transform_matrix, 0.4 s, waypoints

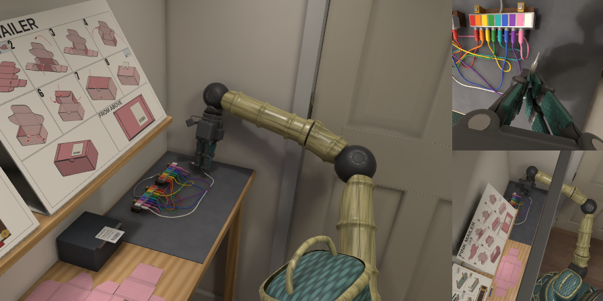R 765 -365 50, -7 28 -96, 23 -93 -29, 6. Base. Camera -118 454 763, 60 -64 -48, -70 -71 6
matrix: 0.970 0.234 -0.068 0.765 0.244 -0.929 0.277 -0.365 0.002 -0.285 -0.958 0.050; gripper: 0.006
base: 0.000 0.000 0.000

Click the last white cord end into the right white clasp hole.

matrix: 0.883 0.444 -0.155 0.786 0.470 -0.833 0.291 -0.347 0.000 -0.329 -0.944 0.039; gripper: 0.000
